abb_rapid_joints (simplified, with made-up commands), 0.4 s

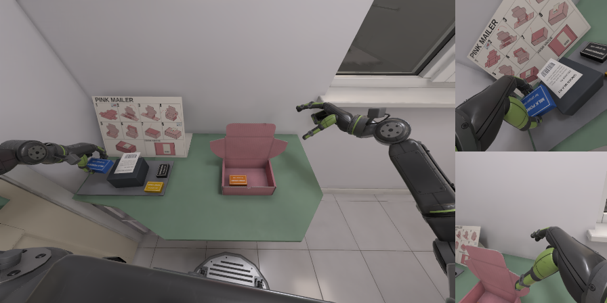R joints 41 49 -27 94 97 -45 13, 571 -189 1069, 10 79 -61, 93 14 34, 96, tips 15 -12 123, 24 106 124, 6 106 125, -10 40 66, -21 39 60. L joints 38 100 -65 93 97 -25 -9, 385 592 906, 0 10 -99, -100 0 0, 50, tips 15 -13 124, 24 -78 125, 6 -78 125, -9 -40 58, -21 -40 53. Torso joints 440. Base. Head 9 49. Camera 99 13 1406, 65 10 -75, 15 -99 0
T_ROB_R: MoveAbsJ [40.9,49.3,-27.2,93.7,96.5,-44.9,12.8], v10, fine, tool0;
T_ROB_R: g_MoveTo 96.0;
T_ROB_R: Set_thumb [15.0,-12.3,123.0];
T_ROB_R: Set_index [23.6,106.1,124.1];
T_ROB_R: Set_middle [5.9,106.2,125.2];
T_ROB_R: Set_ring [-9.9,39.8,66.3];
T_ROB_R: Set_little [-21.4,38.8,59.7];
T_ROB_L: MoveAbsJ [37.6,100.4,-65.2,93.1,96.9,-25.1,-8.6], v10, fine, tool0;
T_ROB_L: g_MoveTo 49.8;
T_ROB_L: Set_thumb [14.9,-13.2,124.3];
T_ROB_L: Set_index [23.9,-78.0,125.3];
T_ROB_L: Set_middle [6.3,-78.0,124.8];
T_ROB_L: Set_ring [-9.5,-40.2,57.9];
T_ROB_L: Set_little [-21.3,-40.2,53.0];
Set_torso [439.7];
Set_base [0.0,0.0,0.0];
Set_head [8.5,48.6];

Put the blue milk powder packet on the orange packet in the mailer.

T_ROB_R: MoveAbsJ [40.9,49.3,-27.3,93.8,96.5,-44.9,12.9], v10, fine, tool0;
T_ROB_R: Set_thumb [15.3,-11.8,122.7];
T_ROB_R: Set_index [23.6,105.6,124.4];
T_ROB_R: Set_middle [6.0,106.4,125.2];
T_ROB_R: Set_ring [-10.2,40.2,67.1];
T_ROB_R: Set_little [-21.4,39.1,60.1];
T_ROB_L: MoveAbsJ [36.1,98.6,-60.5,111.9,59.7,-33.4,34.2], v300, fine, tool0;
T_ROB_L: g_MoveTo 35.3;
T_ROB_L: Set_thumb [16.0,-27.9,122.5];
T_ROB_L: Set_index [23.3,-69.6,124.2];
T_ROB_L: Set_middle [6.0,-70.6,123.1];
T_ROB_L: Set_ring [-10.0,-41.1,56.6];
T_ROB_L: Set_little [-21.4,-41.4,50.6];
Set_base [-0.1,0.0,0.0];
Set_head [8.4,48.7];
